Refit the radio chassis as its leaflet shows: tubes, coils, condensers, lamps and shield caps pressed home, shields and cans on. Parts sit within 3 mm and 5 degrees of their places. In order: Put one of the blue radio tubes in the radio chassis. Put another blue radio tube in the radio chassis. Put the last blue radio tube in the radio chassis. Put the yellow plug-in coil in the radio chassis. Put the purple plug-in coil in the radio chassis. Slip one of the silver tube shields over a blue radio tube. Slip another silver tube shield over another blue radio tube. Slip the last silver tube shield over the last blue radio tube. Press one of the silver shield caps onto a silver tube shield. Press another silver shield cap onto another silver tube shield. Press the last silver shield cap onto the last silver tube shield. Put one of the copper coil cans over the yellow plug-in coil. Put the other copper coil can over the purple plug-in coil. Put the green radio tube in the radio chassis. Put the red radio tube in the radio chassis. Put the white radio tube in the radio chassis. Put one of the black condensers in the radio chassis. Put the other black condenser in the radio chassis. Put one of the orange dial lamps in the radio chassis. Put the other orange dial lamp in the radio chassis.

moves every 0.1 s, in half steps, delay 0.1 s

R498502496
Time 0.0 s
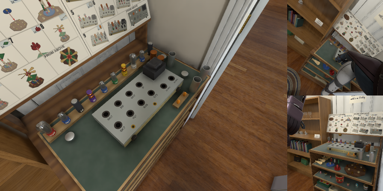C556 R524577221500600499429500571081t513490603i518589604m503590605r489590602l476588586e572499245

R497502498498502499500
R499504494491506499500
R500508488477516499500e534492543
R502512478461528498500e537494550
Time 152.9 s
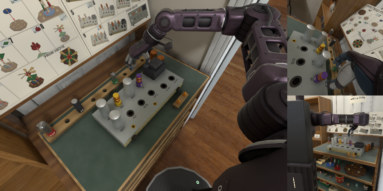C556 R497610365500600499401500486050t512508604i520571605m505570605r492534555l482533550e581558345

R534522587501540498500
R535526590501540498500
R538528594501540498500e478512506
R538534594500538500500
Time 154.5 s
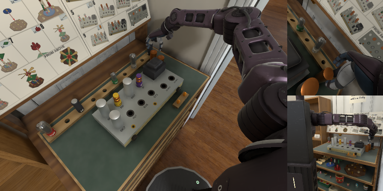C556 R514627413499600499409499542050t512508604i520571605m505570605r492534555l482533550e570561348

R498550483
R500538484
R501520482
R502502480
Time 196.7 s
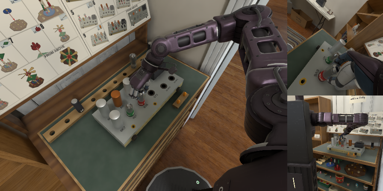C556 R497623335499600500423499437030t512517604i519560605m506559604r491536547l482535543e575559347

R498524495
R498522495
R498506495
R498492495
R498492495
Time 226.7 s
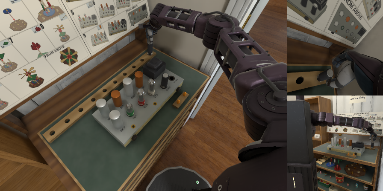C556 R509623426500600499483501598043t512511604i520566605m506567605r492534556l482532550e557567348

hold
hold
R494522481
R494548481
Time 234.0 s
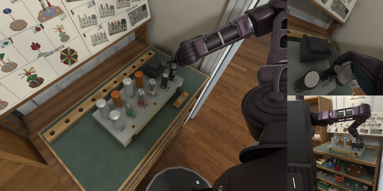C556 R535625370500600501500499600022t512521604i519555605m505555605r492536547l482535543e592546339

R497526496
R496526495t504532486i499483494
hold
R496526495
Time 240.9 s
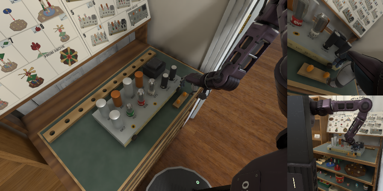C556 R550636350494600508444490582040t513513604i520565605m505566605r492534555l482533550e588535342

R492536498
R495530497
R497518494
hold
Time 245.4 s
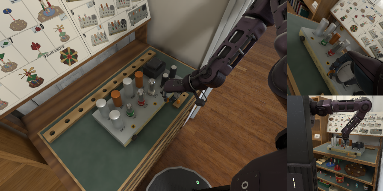C556 R523628331490599503404490526006t513527604i521545606m505547606r491536547l482535543e584534344

R449490460500462504500
R447490459500462504500
R445492458499462502500
R443492458500462500500
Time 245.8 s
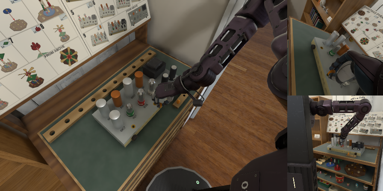C556 R515627323489599500401489498006t513527604i521545606m505547606r491536547l482535543e580537345

R443492458500462500500
R443494458500462500500
R445498458500464500500
R443504450500462500500
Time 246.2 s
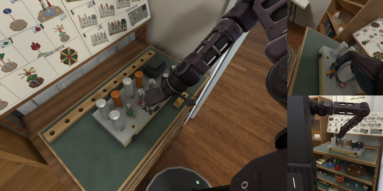C556 R505626315491600497404490472006t513527604i521545606m505547606r491536547l482535543e574543347

R440508444500462500500
R437512445500466500500
R449516456498476499500t500515495i497491496r500501500
R465518465498488499500
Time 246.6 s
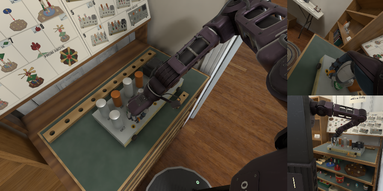C556 R492627308491599495413490452006t513527604i521545606m505547606r491536547l482535543e564554347

R484514475
R497508480
hold
hold
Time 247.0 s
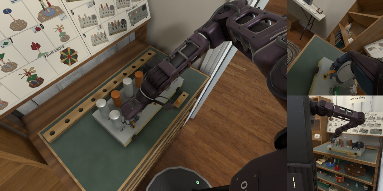C556 R489628307491599494414489451006t512527604i520544606m505547606r491536547l482535543e562556346

hold
hold
R508504486
hold
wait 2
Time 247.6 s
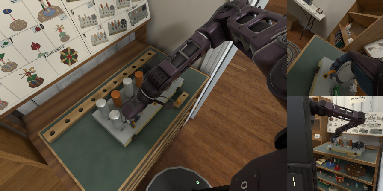C556 R490628307491599494414489451006t512527604i520544606m505547606r491536547l482535543e562556347

R504504484
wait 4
R504514484
R502524483
R502528483
R503524486
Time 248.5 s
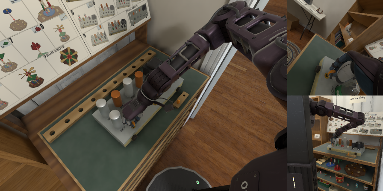C556 R490631307491599494414489451006t512527604i520544606m505547606r491536547l482535543e562558346

hold
hold
R504504484
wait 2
R504508484t502522491i497489495m500489494
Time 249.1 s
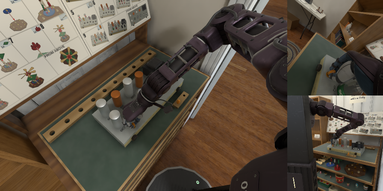C556 R490633307491599494414489451006t512527604i520544606m505547606r491536547l482535543e561559346

R504514484t502524490i497488494
R504518484
R505520482i496488495
R505522482t503523490
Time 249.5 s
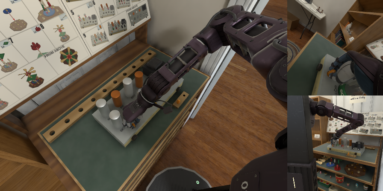C556 R490634307491599494414489451005t512528604i522543605m506548605r491536547l482535543e561560346

R504524484
Rm498488494
R504522484
R504524484
R503522486
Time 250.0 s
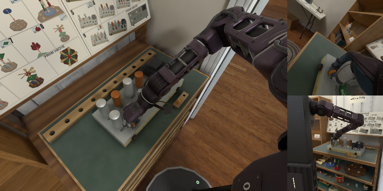C556 R490635306490599494414489451005t511528604i521543605m505547605r491536547l482535543e561560345

R503510486
R503498486
R501498485
R502498483
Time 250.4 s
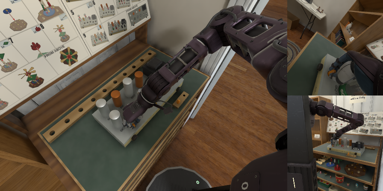C556 R490634307492599494414490451005t511528604i521543605m505547605r491536547l482535543e561560346

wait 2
Rt503518494i497492496m499491496
Rt501506499i499497499m500497499
R504502484t500499500i500501500m500501500
Rt500497500i500503500m500503500
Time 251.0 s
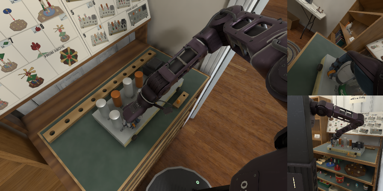C556 R490634306491599494414489451008t511526604i521544606m505548606r491536547l482535543e561560346

Rt500496500i500505500m500505500
Rt501490499i501516499m500512499r500498502l500499503
R503504486t501493500i500515500m500509500r500497504
Rt501498500i499509500r500499504l501498505
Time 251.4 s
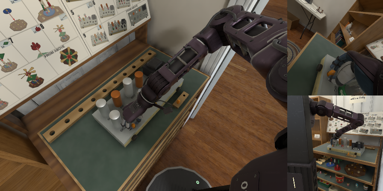C556 R489634306491599494414489451028t512518604i522557605m505558605r491534549l481534545e561559346

Rm500501500r500500503l500499502
Ri499499500r500500502l500500501
R506502485r500500502l500500501
R508488486
R513470489501502498500r500500502l500500501
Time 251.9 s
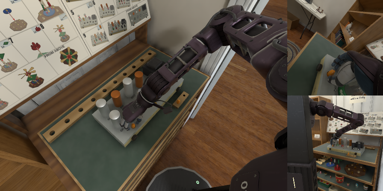C556 R490634307491599494414489451028t512519604i520559605m505559605r491534553l482533548e562559346

R532458499501510498500l500500501
R554460514501516498500r500500502
R568478526500522500500l501500501
R569494536500526500500
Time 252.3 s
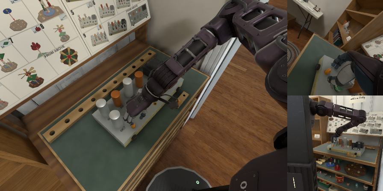C556 R496625311491599496410490459028t512519604i520559605m505559605r491534555l481533549e571548347

R567506537500526500500
R555512533500526500500
R548518529500526500500l500499501
R546520532499528502500
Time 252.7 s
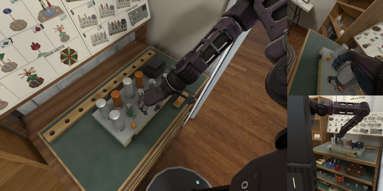C556 R510626319489599498403489477028t512519604i520559605m505559605r491534555l482533549e578538346

R555524537499532502500
R565522540499534502500e553488483
R570514543499534502500
R569510540500530500500
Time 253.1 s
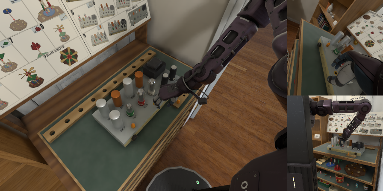C556 R524631329488599500401488499028t512519604i520559605m505559605r491534555l482532550e587535343

R566512538501524498500
R548516529503518499500
R531518519503512499500e503504499
R514514508502506501500e490506506
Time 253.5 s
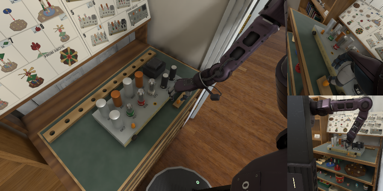C556 R539635338489599502402489515028t512519604i520559605m505559605r491534555l482532550e592533340

R501508498
hold
hold
hold
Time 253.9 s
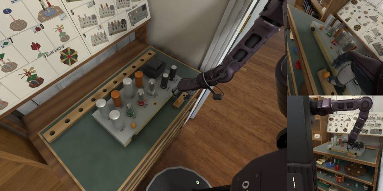C556 R541636340488599501402489517028t512519604i520559605m505559605r491534555l482532550e591533340

hold
hold
R489500492
hold
R489500492
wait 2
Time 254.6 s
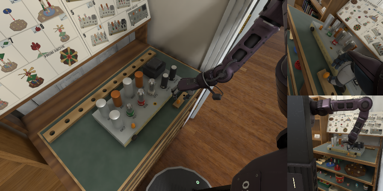C556 R541636340489599501402489518028t512519604i520559605m505559605r491534555l482532550e591533340

hold
R491516491503500499500
R491534491
R490538492
R490528492
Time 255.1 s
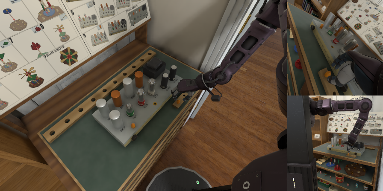C556 R541641340489599502402489518028t512519604i520559605m505559605r491534555l482532550e587537343

R493514492
R494506490500502500500
hold
hold
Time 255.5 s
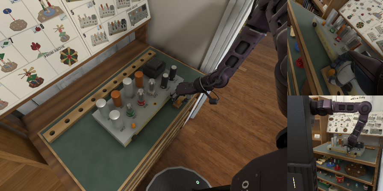C556 R540643340489599501402489518028t512519604i520559605m505559605r491534555l482532550e585538343

hold
Rt500504500i500495500m500495500
hold
Rt500504500i500495500m500495500
Rt500504500i500495500m500495500
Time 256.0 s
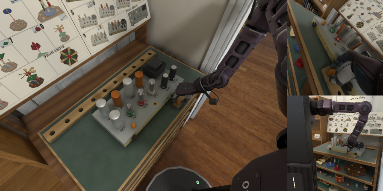C556 R540643340489599501402489518019t513523604i520554605m505555605r491534555l482532550e585538343

Ri500495500m500495500
R492502493t500503500i500495500m500495500e485504506
Rt500504500i500495500m500495500e484506507
Ri500494500m500495500
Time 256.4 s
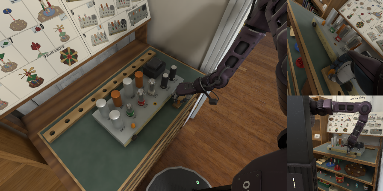C556 R540644340489599502402489518011t513526604i520549606m505549606r491534555l482532550e584538344

Rt500501500i500496500m500499500
R495500493t501506498i499497498m500497498l500500499
Rt501512496i498495497m499495497r500500497l501500498
Rt502516495i498494497m499493496
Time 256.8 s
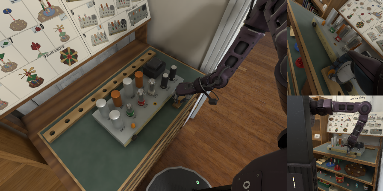C556 R540644340489599501402489518008t513527604i520547605m505548605r491534555l482532549e584538344

Rl501501498
Ri498493497m500493497r500500498l501500498
R493502492t501514495i498492497r500500498
Rr500500498l500500498
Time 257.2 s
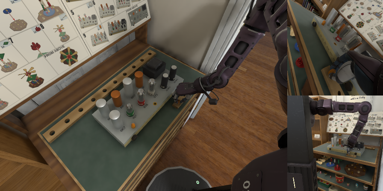C556 R540644340489599502402489518007t513528604i520547605m505547605r492534552l483533547e583538344

R493494492
R493478492r500500498l500500498
R483460489502506501500
R467444482501516503500
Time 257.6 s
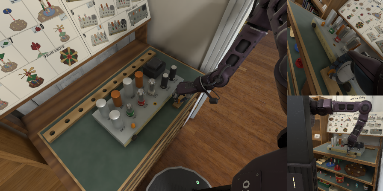C556 R540640339489599502403489520007t513528604i520547605m505548605r492534550l482533545e587535343

R449440477501526503500r500501498l500501499e508472493
R439444473502532501500
R435458473500536500500
R431468476500538500500
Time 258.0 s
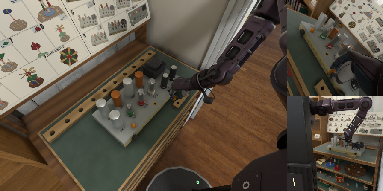C556 R530629336490599504409489540007t513528604i520547605m505548605r492535548l482534544e586532343

R429482479500538500500
R425494484502536501500
R429506488502528501500
R442516493500520500500
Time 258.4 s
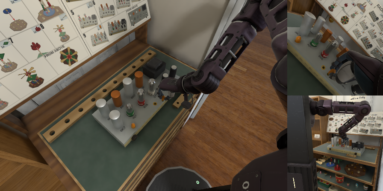C556 R517627333492599506421490561007t513528604i520547605m505548605r492535548l482534544e577542346

R465516497500512500500
hold
R496504495
hold
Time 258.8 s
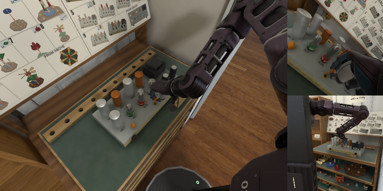C556 R513628333492599506424490565007t513528604i520547605m505548605r492535548l482534544e573545347

hold
R496502495
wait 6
R496512495t500513496r500501499l500501499
R496522495
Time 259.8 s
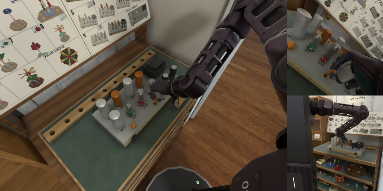C556 R513629333492599506424490565007t512528604i520547605m505548605r492535548l482534543e572546347

R496526495
R496522495
R497514496
hold
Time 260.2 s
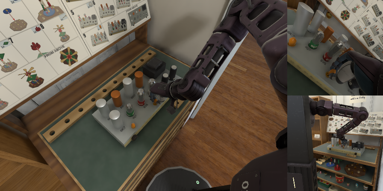C556 R513633333492599506424490565007t512527604i520546605m505547605r492536547l482535543e571548347

hold
hold
hold
hold
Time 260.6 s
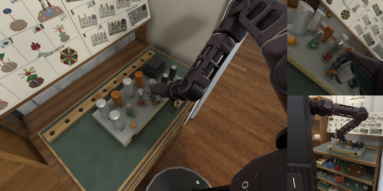C556 R513633334492599506424490565007t512527604i520546605m505547605r492536547l482535543e571548347

R497502494
R495502493
hold
hold
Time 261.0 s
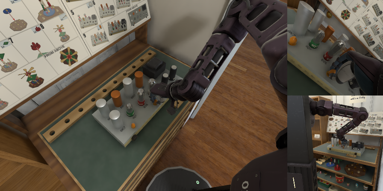C556 R513633333492599506424490565007t512527604i520546605m505547605r492536547l482535543e570548347

hold
R496506495t503521492i498490496m500490495
R496510495t503523491i498489496
R497516496m499489495
R497520496m498489494
